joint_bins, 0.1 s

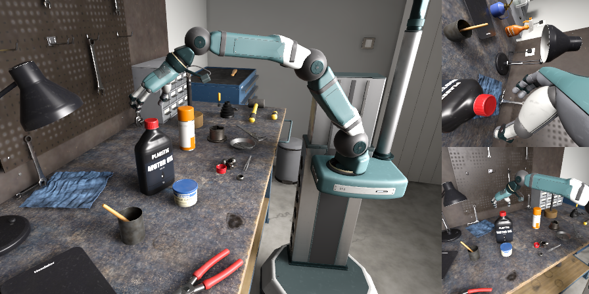R joints 72 29 55 48 -48, 263 -669 1153, -32 -45 -83, 81 -58 0, 69, tips 16 5 124, 21 89 125, 4 89 125. Torso joints 497. Camera 1080 -352 1400, -90 -11 -42, -12 99 0

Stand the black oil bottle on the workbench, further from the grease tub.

128 126 137 121 128 139 128 131 128 128 126 128 128 128 128 128
